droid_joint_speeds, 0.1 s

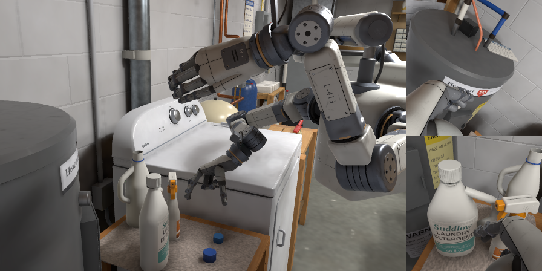R joints 48 53 -69 135 20 -93 131, 426 -138 205, 34 39 -85, 67 -74 -6, 96, tips 15 -12 123, 23 106 124, 6 106 125, -10 40 66, -21 39 60. L joints 84 24 -15 74 73 -94 63, 535 87 586, -6 -89 -45, -99 0 13, 96, tips 15 12 123, 21 -106 124, 4 -106 125, -13 -107 122, -28 -104 102. Torso joints 615. Camera 776 693 664, -36 -89 -29, -93 37 3

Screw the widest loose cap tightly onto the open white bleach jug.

[0.16, 0.06, -0.32, 0.03, -0.17, 0.03, 0.14, 0.00, 0.000, 0.000, 0.000, 0.000, 0.000, 0.000, 0.000, 0.000, 0.000, 0.000, 0.000, 0.000, 0.000, 0.000, 0.000, 0.01, 0.00, 0.00, -0.01, 0.00, 0.00, 0.00, 0.00, 0.000, 0.000, 0.000, 0.000, 0.000, 0.000, 0.000, 0.000, 0.000, 0.000, 0.000, 0.000, 0.000, 0.000, 0.000, -0.003]
